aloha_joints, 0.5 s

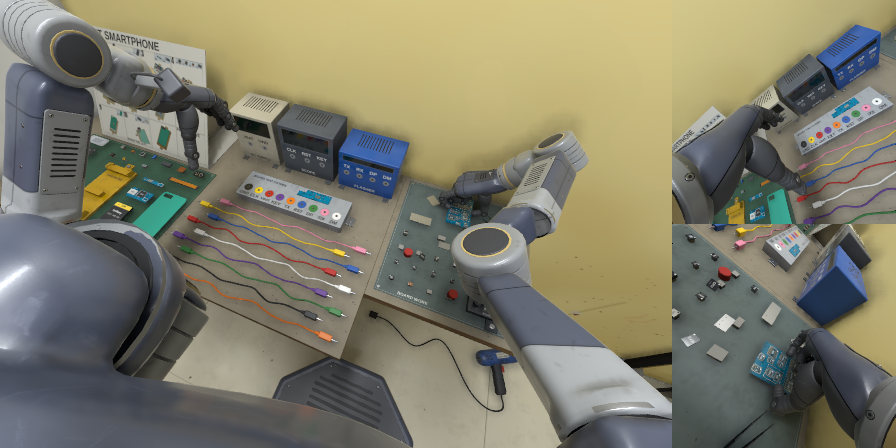R joints -16 68 62 39 -22 -98 -104, 608 -113 7, 0 -5 -100, 1 100 -5, 31, tips 16 15 110, 16 79 111, 6 44 72, -10 40 64, -22 39 58. L joints 85 70 -45 113 74 -102 12, 390 393 236, 0 0 -100, -100 0 0, 96, tips 15 12 123, 21 -106 124, 4 -106 125, -13 -107 122, -28 -104 102. Torso joints 519. Base. Camera 99 29 566, 52 21 -83, 37 -93 0
[1.478, 1.214, -0.788, 1.978, 1.293, -1.786, 0.212, 1.00, 0.015, 0.012, 0.123, 0.021, -0.106, 0.124, 0.004, -0.106, 0.125, -0.013, -0.107, 0.122, -0.028, -0.104, 0.102, -0.287, 1.183, 1.078, 0.673, -0.376, -1.712, -1.821, 0.33, 0.016, 0.015, 0.110, 0.016, 0.079, 0.111, 0.006, 0.044, 0.072, -0.010, 0.040, 0.064, -0.022, 0.039, 0.058, 0.519, 0.000, 0.000, 0.000]

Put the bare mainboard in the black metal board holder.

[1.479, 1.214, -0.786, 1.979, 1.294, -1.786, 0.212, 1.00, 0.015, 0.012, 0.123, 0.021, -0.106, 0.124, 0.004, -0.106, 0.125, -0.013, -0.107, 0.122, -0.028, -0.104, 0.102, -0.330, 1.162, 1.077, 0.807, -0.369, -1.798, -1.842, 0.17, 0.016, 0.018, 0.110, 0.016, 0.076, 0.110, 0.006, 0.044, 0.067, -0.010, 0.040, 0.059, -0.021, 0.040, 0.054, 0.519, 0.000, 0.000, 0.000]
